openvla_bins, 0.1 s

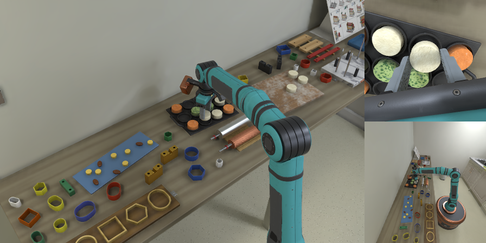R 104 -38 1717, 0 74 67, -48 59 -65, 49. Camera 1181, 0 -74 -67

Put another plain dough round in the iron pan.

128 132 131 128 128 128 110
